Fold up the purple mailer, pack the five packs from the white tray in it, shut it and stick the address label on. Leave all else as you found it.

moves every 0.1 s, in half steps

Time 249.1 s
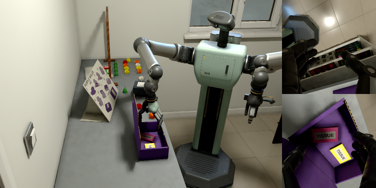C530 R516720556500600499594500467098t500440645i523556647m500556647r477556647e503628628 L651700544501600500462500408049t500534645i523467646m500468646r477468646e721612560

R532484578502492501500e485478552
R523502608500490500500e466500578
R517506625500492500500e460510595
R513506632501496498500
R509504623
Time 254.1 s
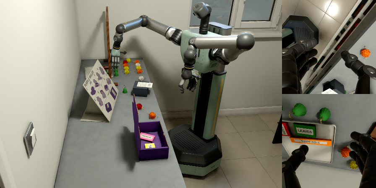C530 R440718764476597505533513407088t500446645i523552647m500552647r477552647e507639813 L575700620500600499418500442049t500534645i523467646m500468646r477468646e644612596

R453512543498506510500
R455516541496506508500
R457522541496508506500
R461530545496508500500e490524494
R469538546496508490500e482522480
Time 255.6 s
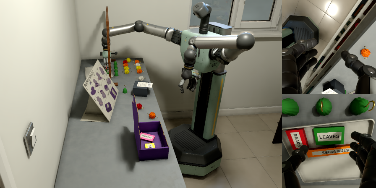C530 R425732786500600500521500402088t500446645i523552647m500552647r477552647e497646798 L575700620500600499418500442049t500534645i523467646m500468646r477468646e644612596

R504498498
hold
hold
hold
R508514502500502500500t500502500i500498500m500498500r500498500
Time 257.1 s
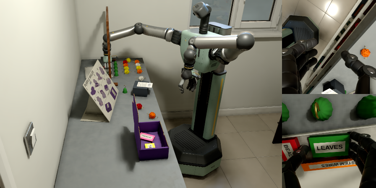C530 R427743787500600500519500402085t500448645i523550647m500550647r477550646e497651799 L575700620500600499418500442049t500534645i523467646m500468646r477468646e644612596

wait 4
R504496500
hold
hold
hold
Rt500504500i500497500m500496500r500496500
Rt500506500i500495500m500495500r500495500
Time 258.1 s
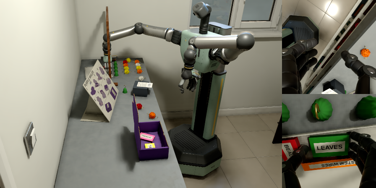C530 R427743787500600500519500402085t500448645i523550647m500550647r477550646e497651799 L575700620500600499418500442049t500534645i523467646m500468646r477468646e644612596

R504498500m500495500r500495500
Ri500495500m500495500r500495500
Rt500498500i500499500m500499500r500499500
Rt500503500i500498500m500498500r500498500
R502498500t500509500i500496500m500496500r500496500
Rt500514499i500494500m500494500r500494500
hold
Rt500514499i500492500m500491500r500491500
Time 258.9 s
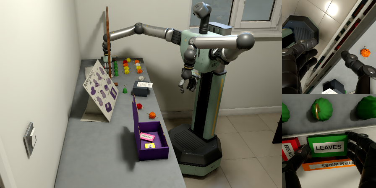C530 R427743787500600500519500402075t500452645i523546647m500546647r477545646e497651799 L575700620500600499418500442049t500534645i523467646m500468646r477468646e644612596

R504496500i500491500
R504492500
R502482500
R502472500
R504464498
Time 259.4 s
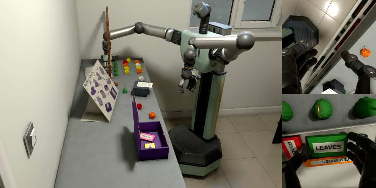C530 R427739787500600500519500402075t500452645i523545647m500545647r477545647e497650800 L575700620500600499418500442049t500534645i523467646m500468646r477468646e644612596

R504458498
R504464500
R502474500
R504484500
hold
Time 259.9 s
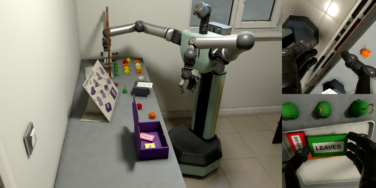C530 R427732787500600500519500402075t500452645i523545647m500545647r477545647e498647800 L575700620500600499418500442049t500534645i523467646m500468646r477468646e644612596

hold
hold
R520480480504498508500
R535460462510496516500
R543448455510494522500e535480558
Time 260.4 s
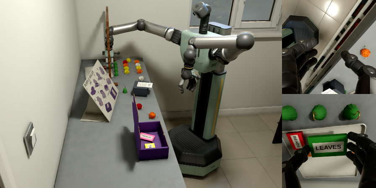C530 R431727782492600504521506402075t500452645i523545647m500545647r477545647e502645807 L575700620501600499418500442049t500534645i523467646m500468646r477468646e644612596

R543448453510494522500
R543456451510494518500
R543462449508494512500e510480508
R545474445504494506500e502470492
R547482441502494500500e496470482
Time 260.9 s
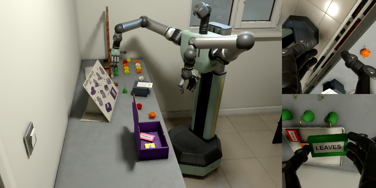C530 R441718770480597510524515404075t500452645i523545647m500545647r477545647e507640814 L575700620501600499418500442049t500534645i523467646m500468646r477468646e644612596

R553488441500492494500e492474476
R557492439498492490500e492476474
R569494433496492486500e492480476
R587496425494490484500e492484478
R603498421492488484500e494488482
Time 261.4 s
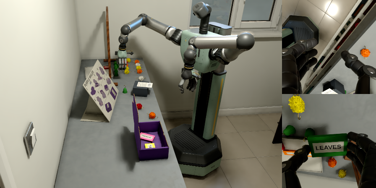C530 R459717753488599507533511406075t500452645i523545647m500545647r477545647e505634808 L575700620500600499418500442049t500534645i523467646m500468646r477468646e644612596

R615498418492486484500e492490478
R623498418492484486500e492488476
R623500420494482490500e490482468
R621502422496476492500e485480456
R609502431496474492500e485480452
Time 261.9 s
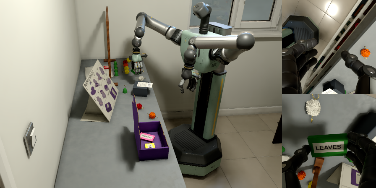C530 R494718730498600502551503414075t500452645i523545647m500545647r477545647e503630801 L575700620500600499418500442049t500534645i523467646m500468646r477468646e644612596

R567502459496482494500
R526500486
hold
hold
R500498500500500498500
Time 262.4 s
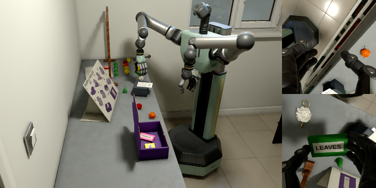C530 R499718726500600500555500417075t500452645i523545647m500545647r477545647e502628797 L575700620500600499418500442049t500534645i523467646m500468646r477468646e644612596

hold
B502502503
B507509512
B515518524
B523527537
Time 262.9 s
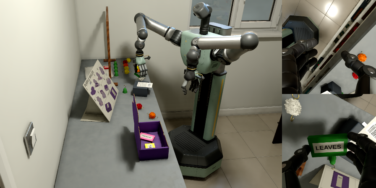C530 R499718714500600500559499419075t500452645i523545647m500545647r477545647e499628788 L580699612501600499421500438049t500534645i523467646m500468646r477468646e648612592

B530536548
B534543557
B537548563
B539551566
B540551567
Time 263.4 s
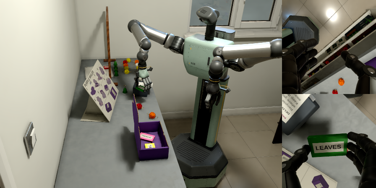C530 R506718653500600500576500435075t500452645i523545647m500545647r477545647e489628729 L608700572501600499437500422049t500534645i523467646m500468646r477468646e677612570

B538549566
B535545561
R502498505 B531540553
B526532543
B519523531
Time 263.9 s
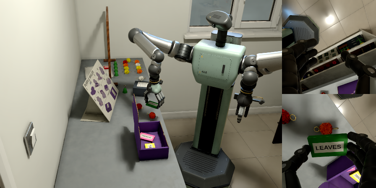C530 R522718606500600501587501450075t500452645i523545647m500545647r477545647e492628671 L638700545500600500453500412049t500534645i523467646m500468646r477468646e709612556

B512514520
hold
hold
hold
hold
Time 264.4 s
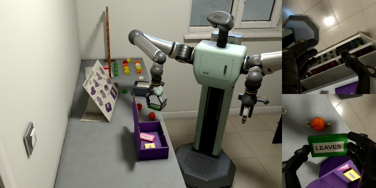C530 R525718599500600500588500453075t500452645i523545647m500545647r477545647e493628662 L642700543501600499456500410049t500534645i523467646m500468646r477468646e715612554

hold
hold
hold
hold
R492496451500494500500
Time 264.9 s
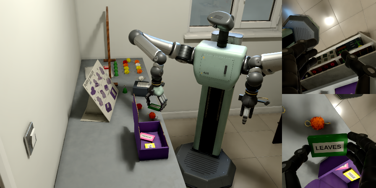C530 R525718599500600500588500453075t500452645i523545647m500545647r477545647e493628662 L643700542501600500456500410049t500534645i523467646m500468646r477468646e714612554

R485494395500486500500
R482494371500484500500e537476391
R481496377499486502500
R479492385499490502500
R478496396498492499500
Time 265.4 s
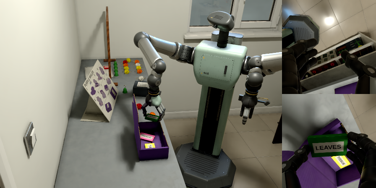C530 R520716564500600501593500465075t500452645i523545647m500545647r477545647e503624636 L643700542501600500456500410049t500534645i523467646m500468646r477468646e714612554

R468518420498494499500
R461544450497496501500
R470560480
R483568498e498532483
R495570504
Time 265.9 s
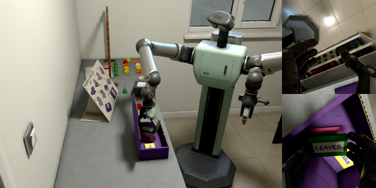C530 R512730555500600500594500467075t500452645i523545647m500545647r477545647e506631625 L643700542501600500456500410049t500534645i523467646m500468646r477468646e715612554

R501566503
R501552503
R499532502
R501512503e497516496
Re496514498
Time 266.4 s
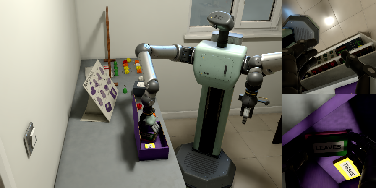C530 R513740554500600500594500467075t500452645i523545647m500545647r477545647e505638623 L643700542501600500456500410049t500534645i523467646m500468646r477468646e715612554

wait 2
Rt500511500i500494500m500494500r500494500
R501498503t500504500i500498500m500498500r500498500
R501496503t500499500i500501500m500501500r500501500
R501492503
R499476502t500499500i500501500m500501500r500501500
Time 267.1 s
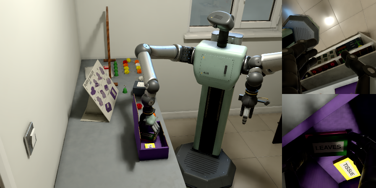C530 R513740555500600500594500467078t500450645i523546647m500546647r477546647e505638623 L643700542501600500456500410049t500534645i523467646m500468646r477468646e714612554

R500456500i500501500m500501500r500501500
R504424500t500497500i500503500m500503500r500503500
R512400504t500494500i500506500m500506500r500507500e513448509
R538404513500494500500m500506500r500506500e514446512
R568434525500484500500t500497500e512460511
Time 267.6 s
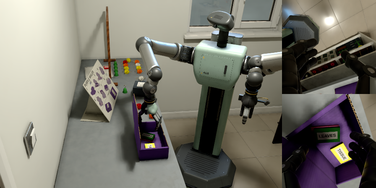C530 R516720556500600499595500469087t500446645i523551647m500551647r477551647e506628627 L643700542501600500456500410049t500534645i523467646m500468646r477468646e714612554

R584466533500474500500
R589492542501466498500
R602504551501456498500
R616504559500448500500
R619504561500448500500e516484486
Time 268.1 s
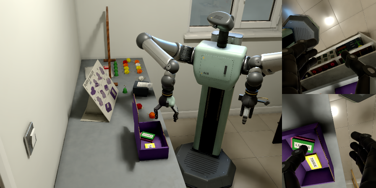C530 R542717568500600500600500504089t500445645i523552647m500552647r477552647e507623629 L643700542501600500456500410049t500534645i523467646m500468646r477468646e714612554

R609504555500454500500e522484480
R568502534501472498500
R523500512501490498500
hold
hold
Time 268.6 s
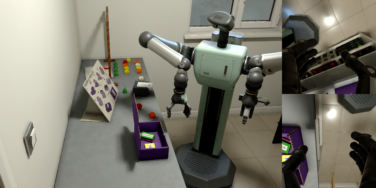C530 R557718575499600500597501526090t500445645i523552647m500553647r477552647e510621627 L643700542501600500456500410049t500534645i523467646m500468646r477468646e714612554

hold
hold
hold
R499500502
hold
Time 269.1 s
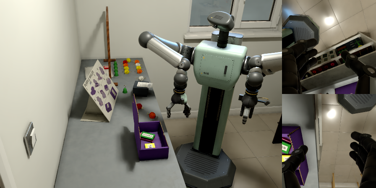C530 R557718575500600500597500526090t500445645i523552647m500553647r477552647e510621627 L643700542501600500456500410049t500534645i523467646m500468646r477468646e714612554

hold
hold
B498498498
B493492491
B485484481
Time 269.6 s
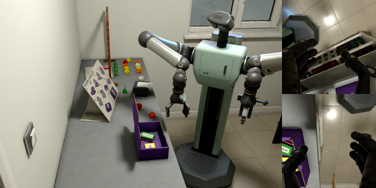C530 R555718579500600501597500524090t500445645i523552647m500553647r477552647e509621630 L640701544500600500454500411049t500534645i523467646m500468646r477468646e713612555

B477476472
B469468464
B463462456
B458458450
B456456447
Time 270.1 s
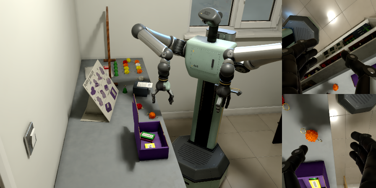C530 R534718619500600500600500508090t500445645i523552647m500553647r477552647e498621672 L613700571501600499441500419049t500534645i523467646m500468646r477468646e689612568

B453454444
B454455445
B455455446
B458458449
B463463455
